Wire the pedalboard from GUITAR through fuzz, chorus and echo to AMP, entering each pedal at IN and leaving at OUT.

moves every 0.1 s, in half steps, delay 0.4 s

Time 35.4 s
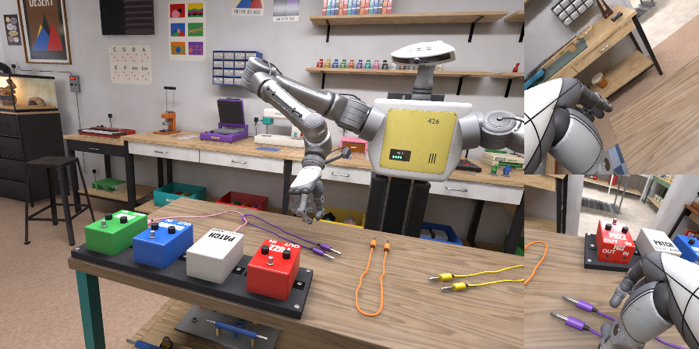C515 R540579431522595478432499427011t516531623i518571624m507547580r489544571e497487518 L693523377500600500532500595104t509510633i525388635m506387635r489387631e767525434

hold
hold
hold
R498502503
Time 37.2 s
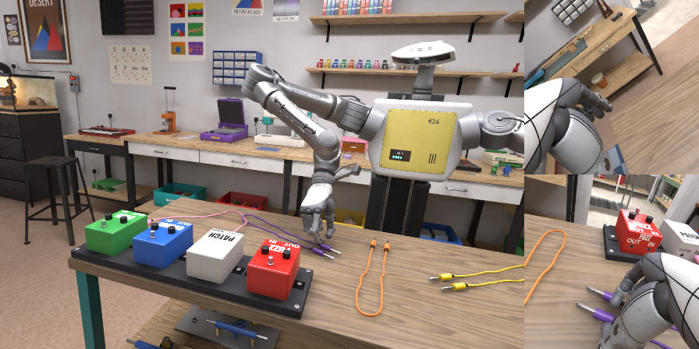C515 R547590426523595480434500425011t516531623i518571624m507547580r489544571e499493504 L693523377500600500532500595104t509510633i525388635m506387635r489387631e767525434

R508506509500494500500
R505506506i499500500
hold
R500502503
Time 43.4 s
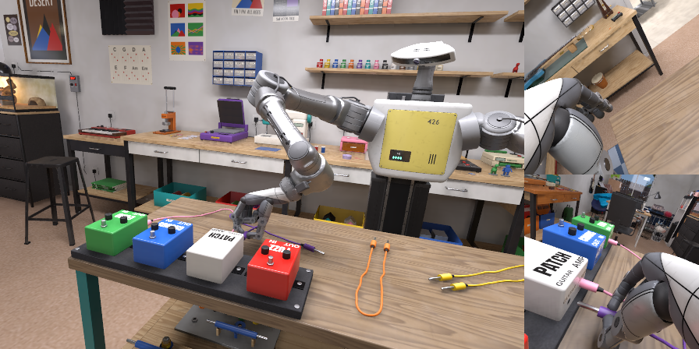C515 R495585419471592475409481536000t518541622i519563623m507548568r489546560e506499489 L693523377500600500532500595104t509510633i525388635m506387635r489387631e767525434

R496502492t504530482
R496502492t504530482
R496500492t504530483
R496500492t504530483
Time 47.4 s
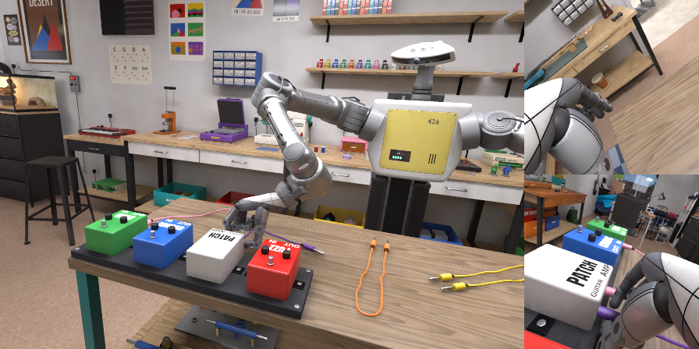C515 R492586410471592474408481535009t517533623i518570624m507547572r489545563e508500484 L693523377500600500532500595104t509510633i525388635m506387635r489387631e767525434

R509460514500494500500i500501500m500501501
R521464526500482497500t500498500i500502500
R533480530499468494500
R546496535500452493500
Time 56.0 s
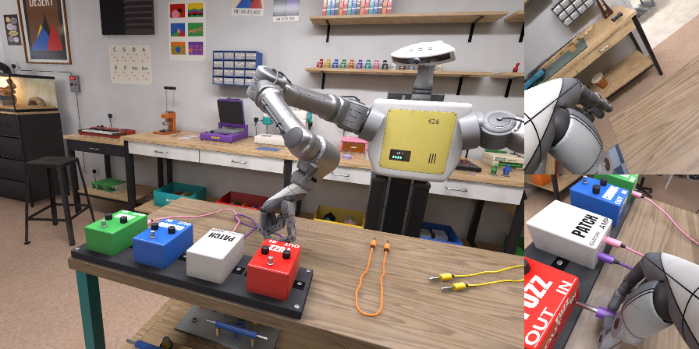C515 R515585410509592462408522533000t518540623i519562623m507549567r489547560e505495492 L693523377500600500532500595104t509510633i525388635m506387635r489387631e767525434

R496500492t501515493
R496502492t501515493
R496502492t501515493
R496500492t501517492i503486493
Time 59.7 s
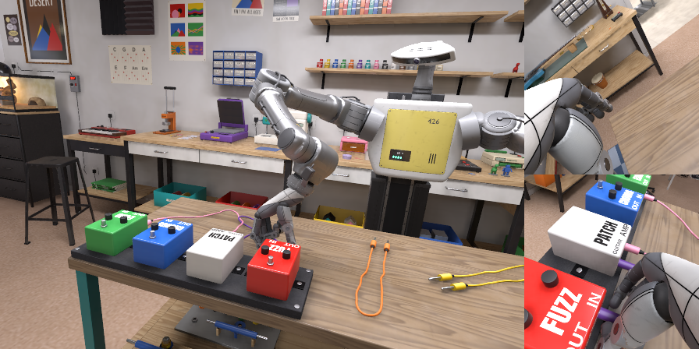C515 R512585402509592461408523532009t517532622i518569624m507547575r489544567e507498487 L693523377500600500532500595104t509510633i525388635m506387635r489387631e767525434

R521468519500522503500t500498500i500502500
R532486514502536504500
R542500512503554502500
R549502512503568502500i499500500
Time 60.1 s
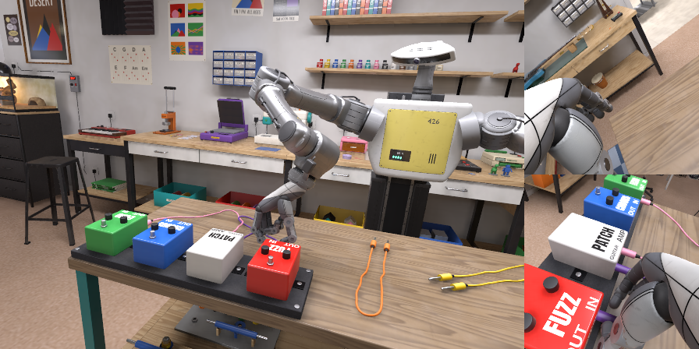C515 R513580403509592461409523534008t517533622i518569624m507547580r489544571e507496488 L693523377500600500532500595104t509510633i525388635m506387635r489387631e767525434

R553502513505574504500
R557502514506576502500
R557504514506578502500
R555504514506578502500
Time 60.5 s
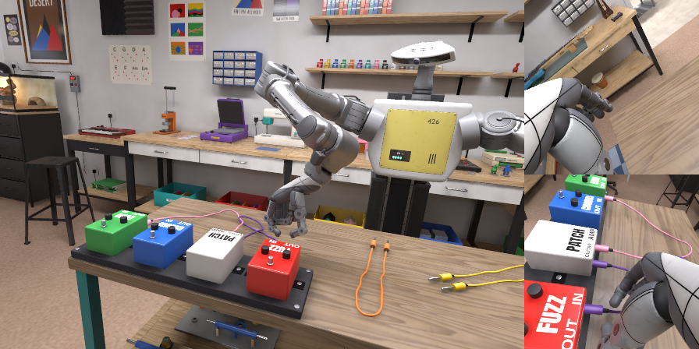C515 R519577406495592461423521561011t516531622i518571624m506547580r489544571e511493483 L693523377500600500532500595104t509510633i525388635m506387635r489387631e767525434

R553504513506578499500
R553504513504576498500e534530463
R552504514505576496500e532512471
R550502513505576496500e525514477
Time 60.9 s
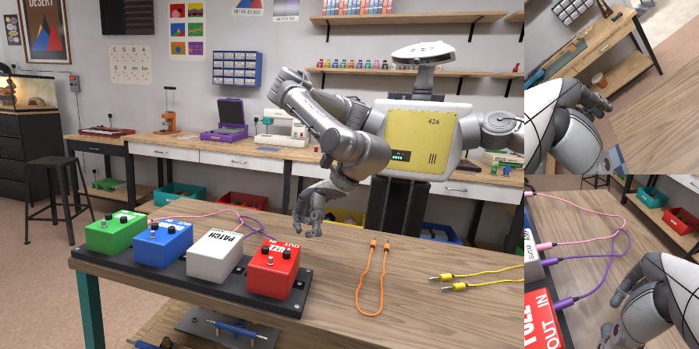C515 R530577409474593474467517593011t516531622i518571624m506547580r489544571e520497471 L693523377500600500532500595104t509510633i525388635m506387635r489387631e767525434

R552500512505578496500e513522487
R550504513505578496500e500528497
R547504514504578495500e486526509
R547504514502578494500
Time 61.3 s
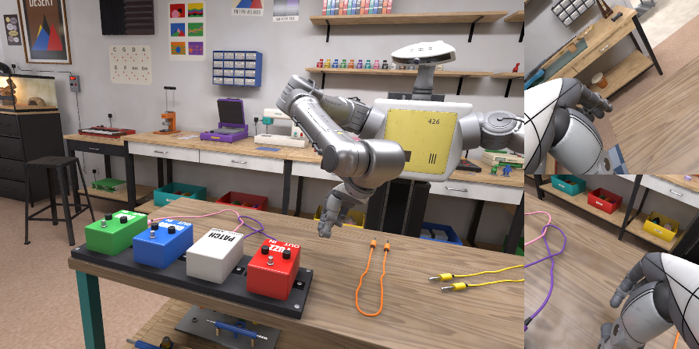C515 R541577412465594495521513597011t516531622i518571624m506547580r489544571e527502463 L693523377500600500532500595104t509510633i525388635m506387635r489387631e767525434

R546502515500578493500
R548504516500578493500
R546502515500578493500e450520545
R546502515499578492500e446516554
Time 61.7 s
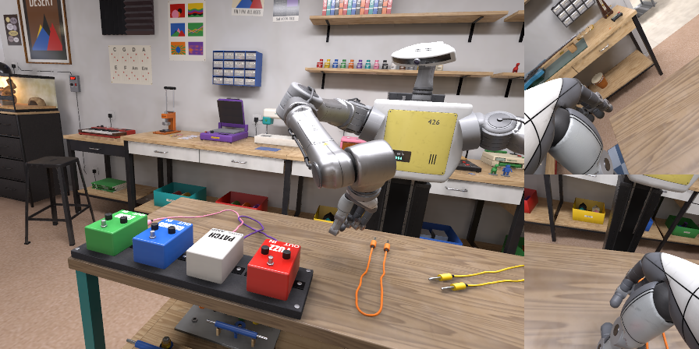C515 R552577415470594517570510570011t516531622i518571624m506547580r489544571e527507463 L693523377500600500532500595104t509510633i525388635m506387635r489387631e767525434

R545502517497578490500
R545502517497576490500
R541502516498568493500
R536502515498558493500
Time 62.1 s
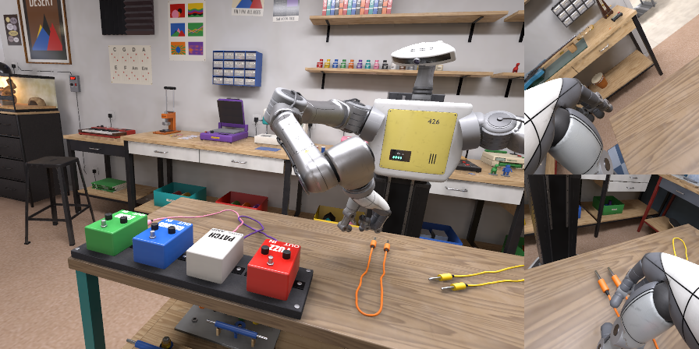C515 R563577418487595530597507522011t516531622i518571624m506547580r489544571e518511470 L693523377500600500532500595104t509510633i525388635m506387635r489387631e767525434

R526514515496542495500
R519526515498526496500
R510530513497512498500
R504526511498504499500
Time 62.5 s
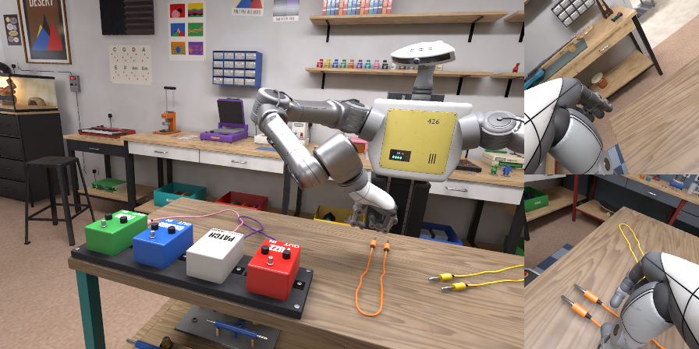C515 R573577421506595530596503471011t516531622i518571624m506547580r489544571e508511482 L693523377500600500532500595104t509510633i525388635m506387635r489387631e767525434

R502516507
hold
hold
hold
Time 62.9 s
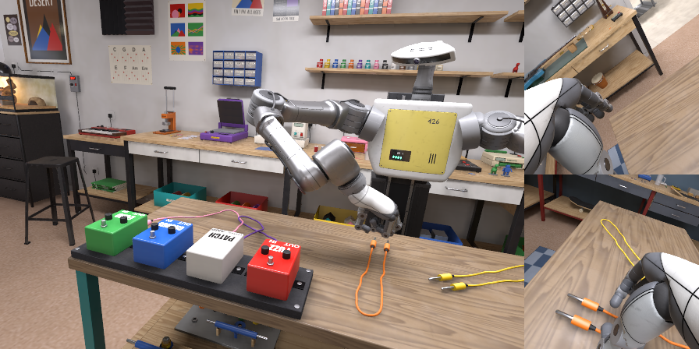C515 R577582424513595528590500456011t516531622i518571624m506547580r489544571e504512488 L693523377500600500532500595104t509510633i525388635m506387635r489387631e767525434

R501506508
R502512517
R503520525
R505524534498498499500
R504528531
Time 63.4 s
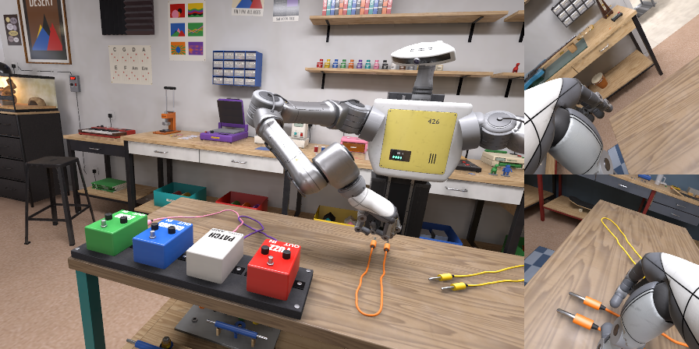C515 R577583424513595528590500456011t516531622i518571624m506547580r489544571e504513488 L693523377500600500532500595104t509510633i525388635m506387635r489387631e767525434

R501530521500498500500
R502528511500496500500
R502522504500494500500
R495514504500492500500
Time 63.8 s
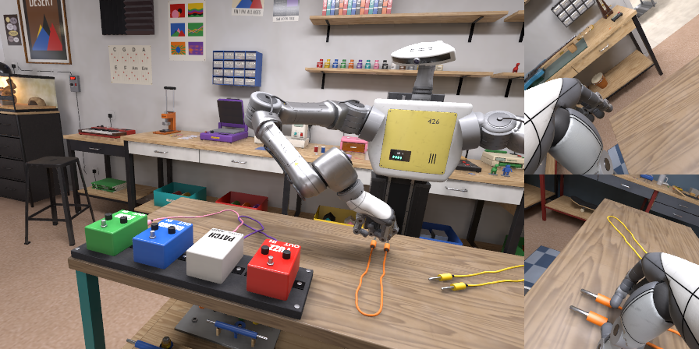C515 R578587429513595527590500456011t516531622i518571624m506547580r489544571e502514491 L693523377500600500532500595104t509510633i525388635m506387635r489387631e767525434

R491508506500492500500
R488506509500492500500
R488506509500494500500
R494504505500496500500
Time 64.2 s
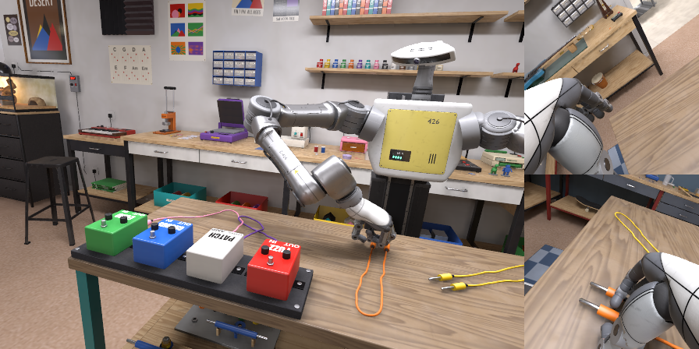C515 R578592431513595528591500459011t516531622i518571624m506547580r489544571e502517491 L693523377500600500532500595104t509510633i525388635m506387635r489387631e767525434

hold
hold
Rt500502500i500498500
Rt501505500i501494500
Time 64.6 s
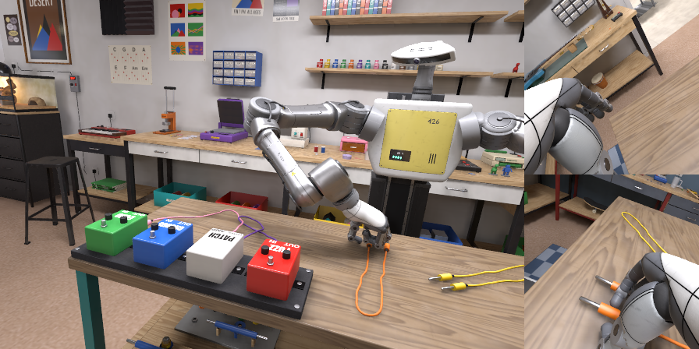C515 R576593432511595528593500464011t516531622i518571624m506547580r489544571e502519491 L693523377500600500532500595104t509510633i525388635m506387635r489387631e767525434

Rt501505500
R499502502t501505500i501494500
Rt501505500i501494500
Rt501505500i500494500
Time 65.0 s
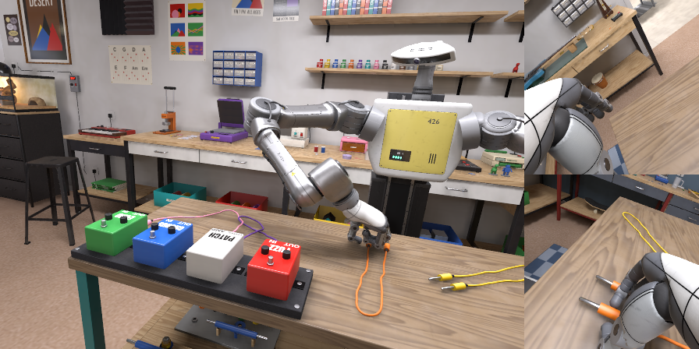C515 R576593432511595529593500464010t517532622i518570624m506547580r489544571e502519491 L693523377500600500532500595104t509510633i525388635m506387635r489387631e767525434

Rt500501500i500498499
Rt501511495i502488493m500501499r500500499
Rt503523489i505478485m501500497r500500497
Rt504530484i506472480m501500496
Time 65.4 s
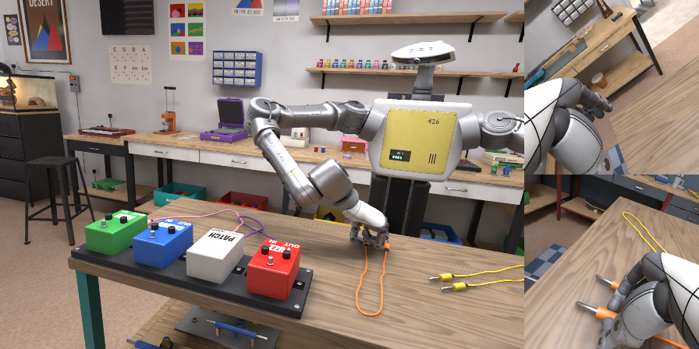C515 R576593432511595529593500464001t518538623i519563625m506546580r489544571e502519491 L693523377500600500532500595104t509510633i525388635m506387635r489387631e767525434

Rt504530484i506473481r500500497
Rt503530484m500500497r500500497
Rt503526487i505476485m500500497r500500497
Rt502520491i504481489m500500497r500501497
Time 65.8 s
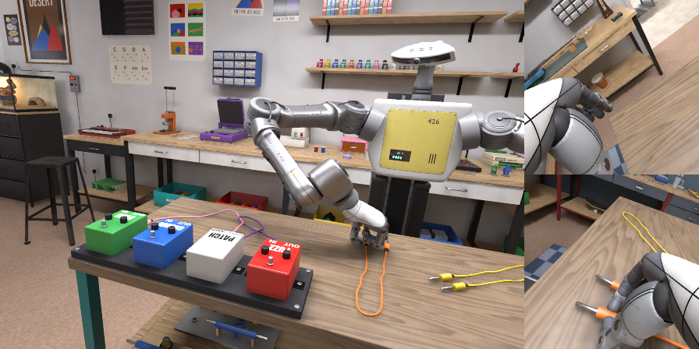C515 R576593432511595529593500464000t518539622i519561623m507547578r489544569e502519491 L693523377500600500532500595104t509510633i525388635m506387635r489387631e767525434

Rt501515494i502486493m500500497r500501497
Rt501514494m500500497r500501497
R500500503t501515494m500500497r500501497
R500492503t501515494m500501497
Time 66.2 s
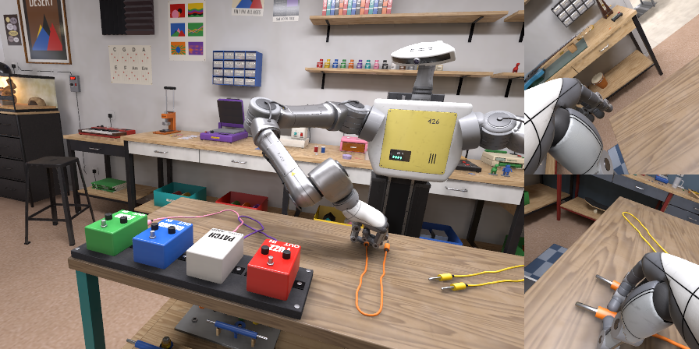C515 R576593432511595529593500464000t518539622i519562623m507547573r489544565e502519491 L693523377500600500532500595104t509510633i525388635m506387635r489387631e767525434

R499478502t501515494r500501498
R498452503500498500500t501515493m500501499r500501499
R493434502500494500500t501516493
R480436503500484500500t501516493i503485492
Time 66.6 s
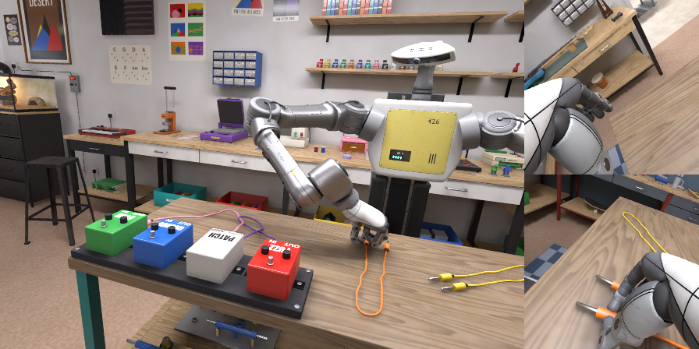C515 R576593432511595529593500464000t518539623i519561623m507547570r489545561e502519491 L693523377500600500532500595104t509510633i525388635m506387635r489387631e767525434

R465456503500470503500t502519491i504482490
R448478503502454504500t502522489i504480488
R433494502502442504500t503525487i505477486
R424502505501434506500t503528485i506475483
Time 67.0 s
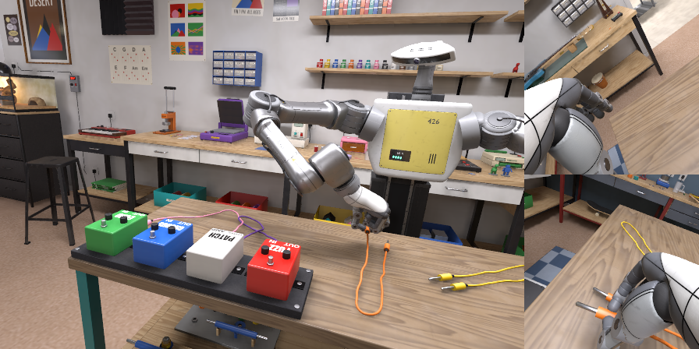C515 R575582432510595529595500468000t518539622i519561624m507548568r489546560e502513492 L693523377500600500532500595104t509510633i525388635m506387635r489387631e767525434

R420502507500432507500t504530483i506472481
R420502507500430507500t503531483
R420502507500428507500t503531483e525486464
R420504507498428506500t503531483e522480471
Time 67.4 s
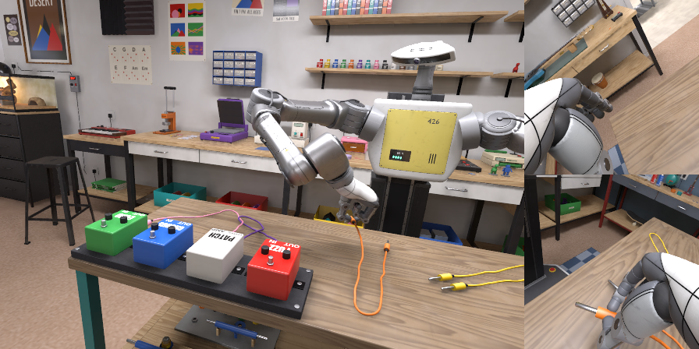C515 R562578433498595530600502502000t518539622i519561624m507548568r489546560e503511489 L693523377500600500532500595104t509510633i525388635m506387635r489387631e767525434

R418502508498430506500t503531483
R418502508497430508500t503531483
R417502507497428508500t503531483
R416502508496428505500t503531483
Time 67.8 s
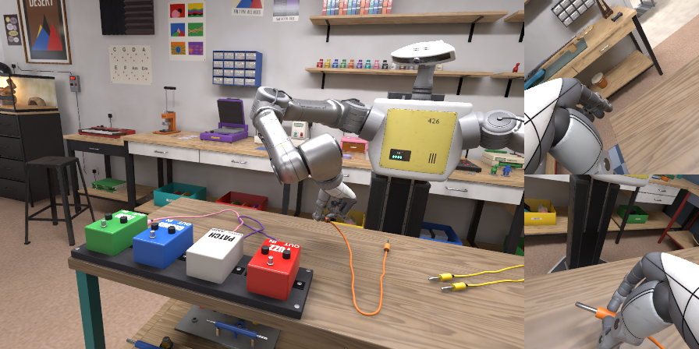C515 R545578433481595523586506550000t518539623i519561624m507548568r489546560e507510483 L693523377500600500532500595104t509510633i525388635m506387635r489387631e767524434

R416502508496430505500t503531483
R414502510495430504500t503531483
R414502510495428504500t503531483
R413502509495428504500t503531483
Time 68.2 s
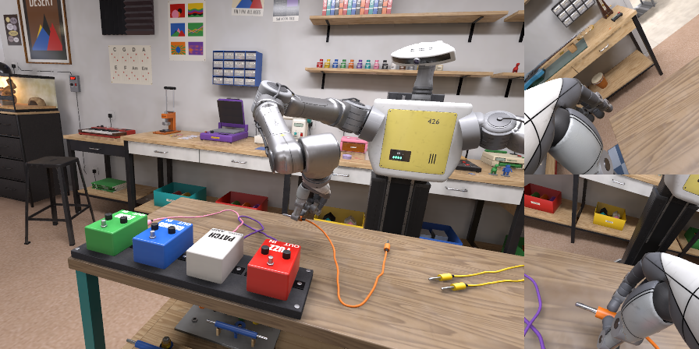C515 R527578434470595507551510586000t518539623i519561624m507548568r489546560e509506482 L693523377500600500532500595104t509510633i525388635m506387635r489387631e767525434

R413502509493430502500t503530483
R413502509494430501500t503530482e477468560
R413502509494430501500t503531482
R414502507494430501500t503531483i506473481
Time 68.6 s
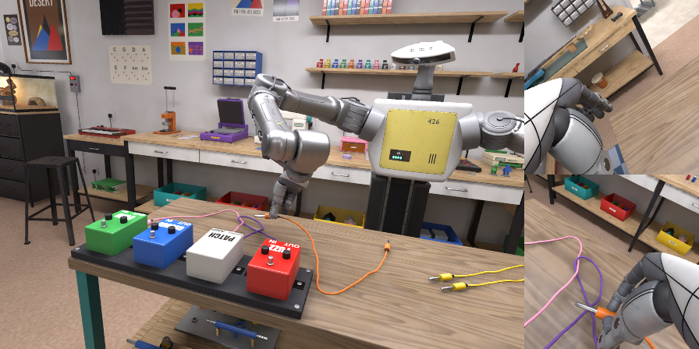C515 R509578434470595487502514599000t518539623i519561624m507548568r489546560e505501488 L693523377500600500532500595104t509510633i525388635m506387635r489387631e767525434

R414502507496430499500t503531483
R411502508496430499500t503530482
R414502507494432498500t503530482
R424502505494438498500t503530482
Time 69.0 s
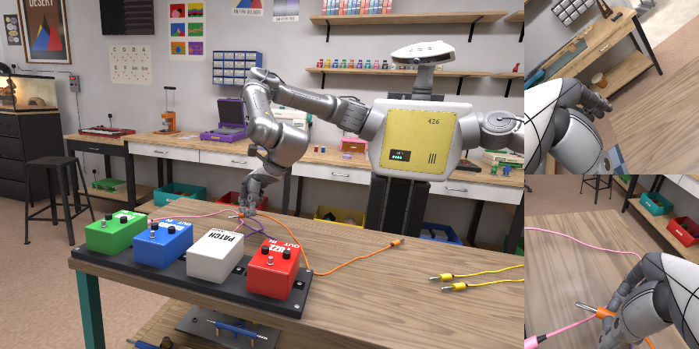C515 R491578435481594471455518587000t518539623i519561624m507548568r489546560e500496501 L693523377500600500532500595104t509510633i525388635m506387635r489387631e767525434

R436506501497448498500t503531482
R452522491498466499500t503530482
R467536477497480500500t503530483
R483536477t503530483
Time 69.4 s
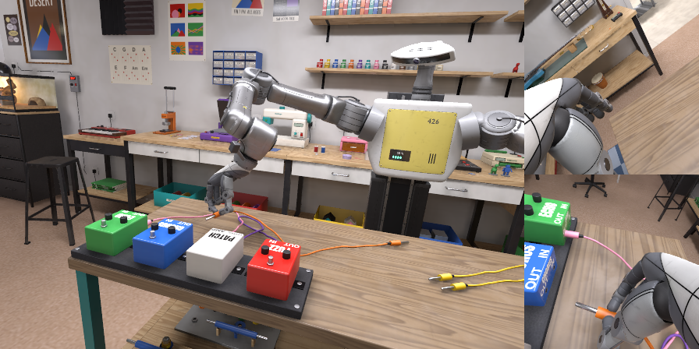C515 R474578435500593464419522555000t518539623i519561624m507548568r489546560e495495518 L693523377500600500532500595104t509510633i525388635m506387635r489387631e767525434

R492528484499496502500t503530482
R498514493t503528484i506474483m500501499
Rt502523487i504479487r500501499
Rt501518491i503484491m500501498
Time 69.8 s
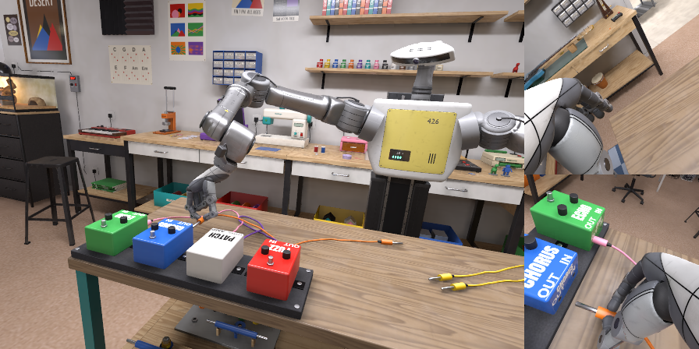C515 R465583432510593464409523535000t518540623i519561624m507548568r489546560e494497522 L692523377500600500532500595104t509510633i525388635m506387635r489387631e767525434

Rt500515493i502487494
Rt500515493m499500500
Rt501515493r500500501
R503500500t501515493
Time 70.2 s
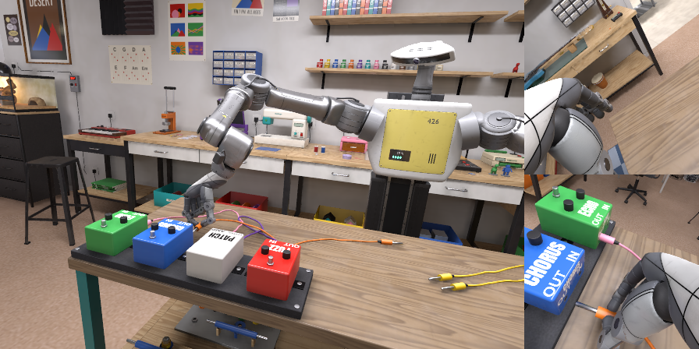C515 R465585431509593464409523535000t518540623i519562624m507549567r489547559e494499520 L692523377500600500532500595104t509510633i525388635m506387635r489387631e767525434

Rt501515493m500500501
Rt501515493r500499500
Rt501515493
Rt501515493
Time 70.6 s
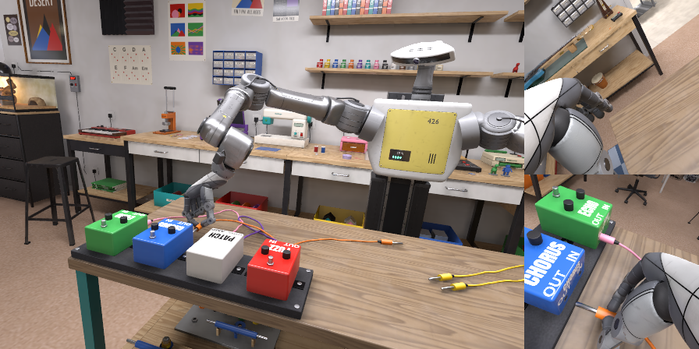C515 R465586431509593464409523535000t518539623i519562624m506549567r489547559e494499520 L692523377500600500532500595104t509510633i525388635m506387635r489387631e767525434

Rt500515493
R500500500t500515493
R498500496497500500500t500515493
R498498493496500502500t500515493
R498498493496500502500t500515493
R498498493t500515493
R496500492t500515493
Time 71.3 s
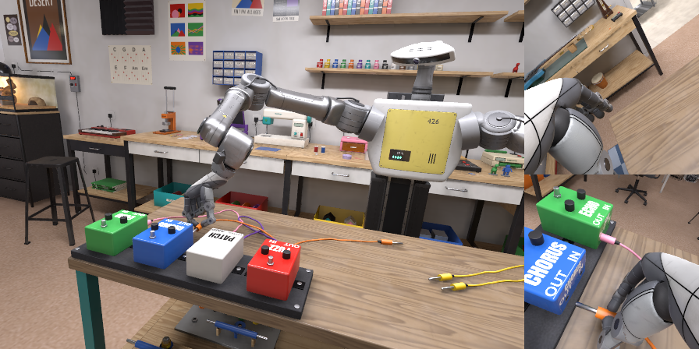C515 R465585430509593463409523534000t518539623i519562624m507549567r489546560e494500519 L693523377500600500532500595104t509510633i525388635m506387635r489387631e767525434

R496500492499500502500t500515493
R499500492t500515493
R499500492t500515493
R499500492t500515493
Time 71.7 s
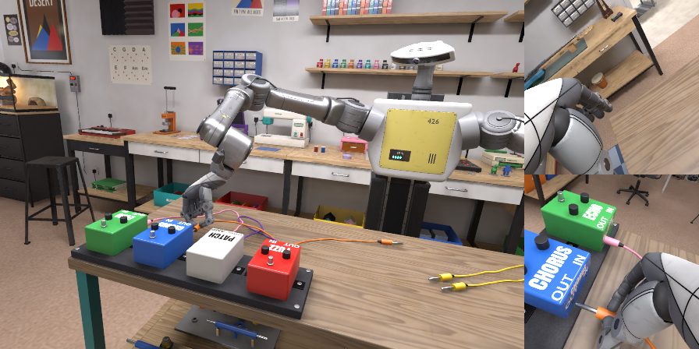C515 R464585428509592461409523534000t518539623i519562624m507549567r489546560e494500519 L693523377500600500532500595104t509510633i525388635m506387635r489387631e767525434

R498500493t500515493
R498500493t500515493
R498500493t500516493
R497500490t500516493
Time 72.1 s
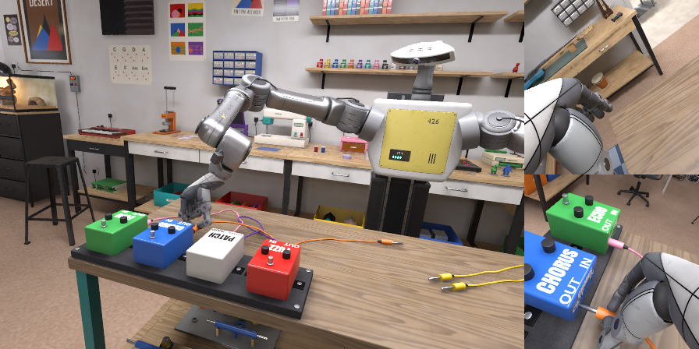C515 R463585426508592461409523534000t518539623i519562624m507549567r489546560e494500517 L692523377500600500532500595104t509510633i525388635m506387635r489387631e767525434

R498500489t500519491i503484492
R497502488t501522489i504482490
R497502488t501524487i504479487
R498500489t502527485i505476485
